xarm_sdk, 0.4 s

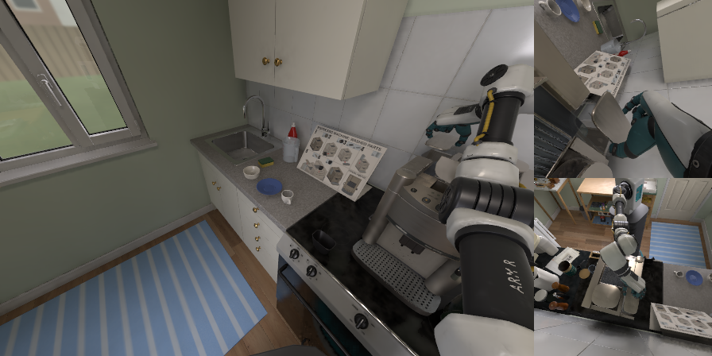R 521 -705 1319, 24 -48 -84, 90 43 2, 42, tips 13 6 125, 15 82 125, 6 44 66, -10 42 59, -22 41 54. Base. Camera 78 -23 1574, 79 -14 -60, -18 -98 0
arm.set_servo_cartesian([520.9, -705.0, 1319.2, 178.7, 32.7, 114.5])
arm.set_gripper_position(371)
arm.move_thumb(12.7, 6.3, 124.5)
arm.move_index(15.4, 81.9, 125.4)
arm.move_middle(6.0, 44.5, 66.4)
arm.move_ring(-10.4, 41.6, 58.7)
arm.move_little(-21.6, 40.5, 53.6)
base.move(0.0, 0.0, 0.0)

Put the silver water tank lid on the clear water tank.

arm.set_servo_cartesian([518.1, -714.8, 1288.6, 179.9, 31.2, 115.1])
arm.set_gripper_position(236)
arm.move_thumb(12.7, 12.3, 124.6)
arm.move_index(15.2, 76.4, 125.0)
arm.move_ring(-10.6, 41.9, 58.4)
arm.move_little(-21.2, 40.5, 53.5)
base.move(0.1, 0.0, 0.0)
